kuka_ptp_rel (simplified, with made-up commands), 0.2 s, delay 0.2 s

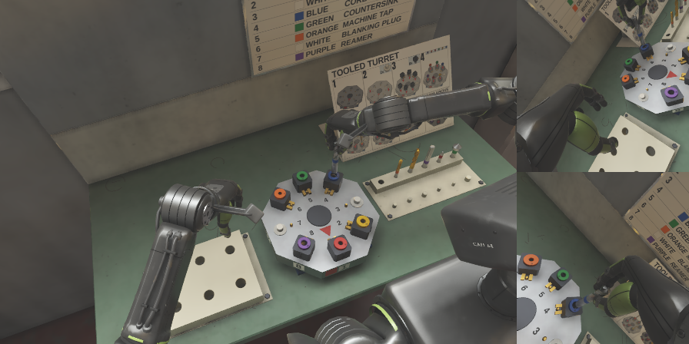R joints 103 26 -87 108 -115 79 -109, 498 -6 235, 8 2 -100, 97 25 8, 8, tips 15 34 125, 25 56 125, 6 58 125, -10 42 57, -22 42 52. L joints 121 85 -91 121 103 -77 9, 380 313 276, 0 0 -100, -86 51 0, 58, tips 15 -10 125, 24 -83 126, 6 -83 125, -10 -40 66, -21 -40 59. Torso joints 467. Base. Camera -42 339 929, 61 -15 -78, -34 -93 -10

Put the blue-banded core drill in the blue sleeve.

R: PTP_REL {A1 -0.58, A2 0.10, A3 -0.43, A4 0.35, A5 -0.79, A6 -0.34, A7 0.43}
R: GRIP(0.0)
L: GRIP(58.1)
